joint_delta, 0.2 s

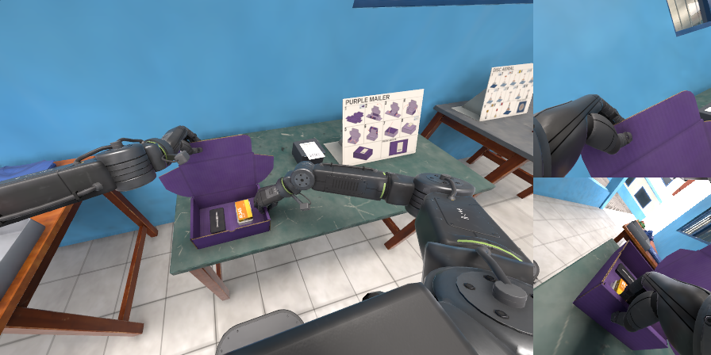R joints 57 54 -78 109 88 -43 -44, 455 -107 840, 15 9 -98, 7 99 10, 4, tips 13 29 104, 19 45 105, 3 47 106, -10 49 101, -23 50 92. L joints 93 48 -96 121 25 -48 100, 564 50 1066, 38 -47 -80, -88 7 -47, 0, tips 13 -33 103, 16 -44 105, 2 -41 105, -11 -39 103, -24 -40 92. Torso joints 705. Base. Camera 130 -22 1374, 65 -19 -74, -27 -96 0

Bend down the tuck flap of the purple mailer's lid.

R500501500501499501502496t504528486i497484492m501490495r500499499l500498499 L491507504517475491510500t503475487i500515493m502507496r500501500l500500500 B500500500
